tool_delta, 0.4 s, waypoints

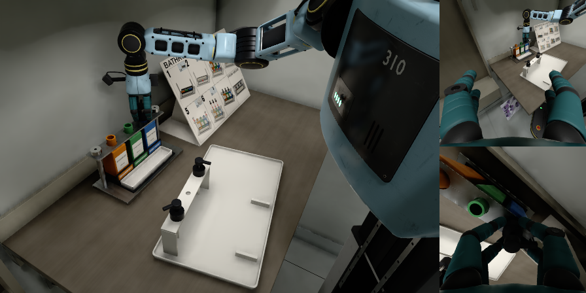R -202 489 747, 1 100 0, -17 0 99, 18, tips 19 -17 130, 19 17 131, -19 14 130, -19 -15 130. L 8 269 38, -43 37 82, 90 8 44, 112, tips 19 66 131, 19 -66 131, -19 -66 131, -19 66 131. Base. Camera 1506, 3 63 78, 100 -5 0

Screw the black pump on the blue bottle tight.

R500501452500500492514t499493501i500508500m500510501r500491501 L500500500 B501500500
